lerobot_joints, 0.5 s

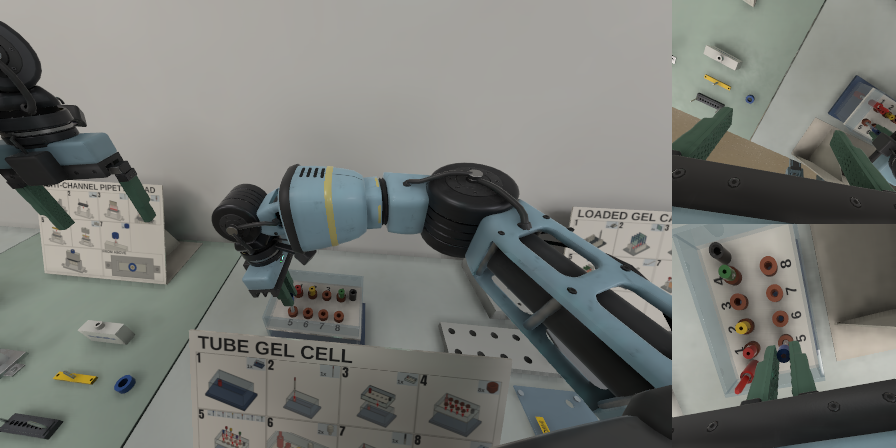R joints 114 -1 -98 79 -82 96 5, 448 34 1010, -5 -21 -98, -96 28 -1, 13. L joints 129 47 -87 87 -76 109 -137, 504 298 1200, 0 0 -100, 0 -100 0, 110. Torso joints 471. Base. Camera 156 -14 1405, 79 -13 -60, -17 -99 0
{"right_j1.pos": 114.3, "right_j2.pos": -0.8, "right_j3.pos": -97.8, "right_j4.pos": 78.8, "right_j5.pos": -81.5, "right_j6.pos": 95.7, "right_j7.pos": 4.9, "right_grip.pos": 12, "left_j1.pos": 129.1, "left_j2.pos": 46.5, "left_j3.pos": -87.2, "left_j4.pos": 86.6, "left_j5.pos": -76.0, "left_j6.pos": 108.6, "left_j7.pos": -137.2, "left_grip.pos": 100, "t1.pos": 471.1, "forward.pos": 0.0, "left.pos": 0.0, "turn_left.pos": 0.0}

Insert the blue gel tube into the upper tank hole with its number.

{"right_j1.pos": 111.8, "right_j2.pos": -1.4, "right_j3.pos": -101.3, "right_j4.pos": 78.3, "right_j5.pos": -83.2, "right_j6.pos": 91.8, "right_j7.pos": 4.9, "right_grip.pos": 0, "left_j1.pos": 129.2, "left_j2.pos": 46.5, "left_j3.pos": -87.2, "left_j4.pos": 86.5, "left_j5.pos": -76.0, "left_j6.pos": 108.7, "left_j7.pos": -137.3, "left_grip.pos": 100, "t1.pos": 470.6, "forward.pos": -0.1, "left.pos": 0.1, "turn_left.pos": 0.0}
